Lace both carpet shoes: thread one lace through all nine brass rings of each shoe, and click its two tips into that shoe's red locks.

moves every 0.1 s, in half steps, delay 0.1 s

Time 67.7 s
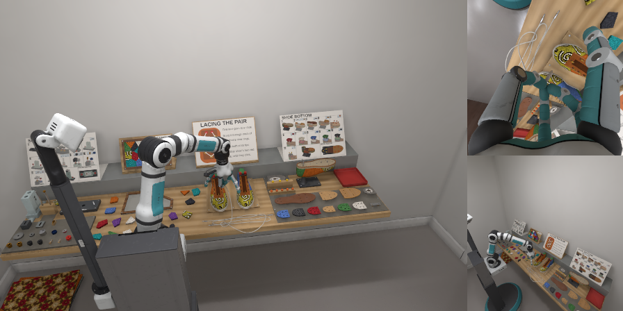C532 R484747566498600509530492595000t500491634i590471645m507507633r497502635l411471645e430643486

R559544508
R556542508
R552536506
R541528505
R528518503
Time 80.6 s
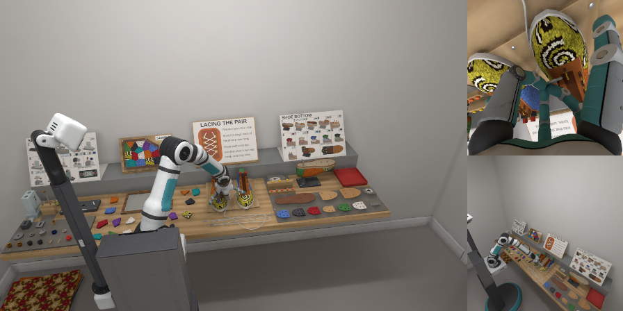C532 R479782594500588548472454584001t500490633i602467638m507508633r496503635l397467638e440654504

R492498496501500502500i499501501
R487500497500502503500l497499498
R486500496498504504500t500503498i499500500
R488500495499506506500i499500500
R489500496499508508500i499500500
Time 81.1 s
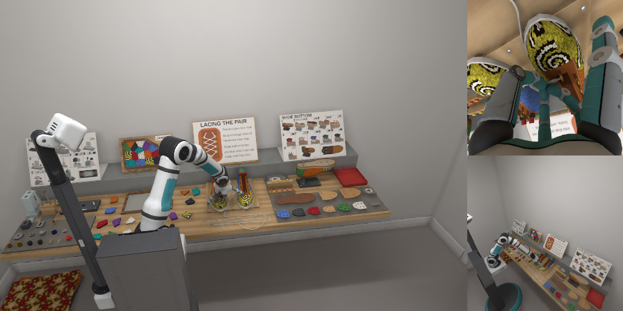C532 R476782593499588547475454585001t500490633i600468639m507508633r496503635l395466636e439654504

R489500496498508510500i498501501l501500500
R492500496498508510500t500502498i499500501l501500500
R491500495499508508500i501500500
R489500496500510510500i502499499l503501502
R487498497499508508500
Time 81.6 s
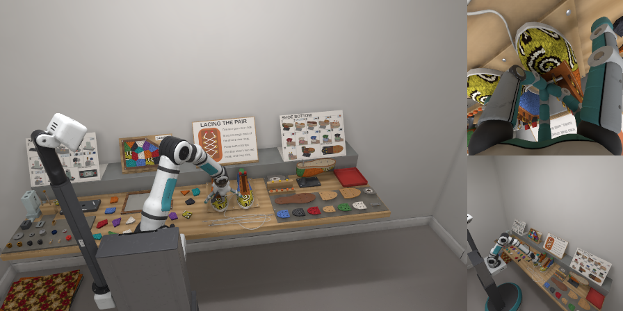C532 R474783593495589546485454587001t500490633i600468640m507508633r496503635l396466637e439654504

Rl502501502
Ri501500499
hold
Rl500500499
Rl499500499
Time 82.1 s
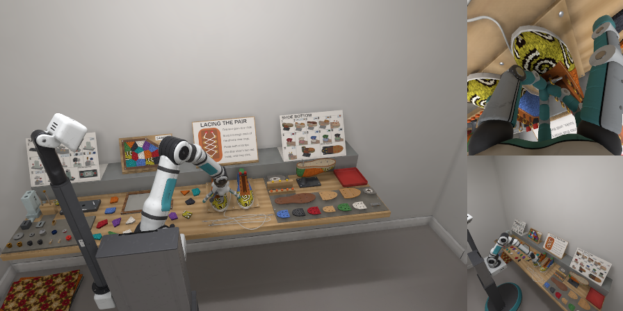C532 R473783593494589546489454588001t500490633i601467639m507508633r496503635l399467639e439654504

Rl500500499
hold
hold
hold
hold
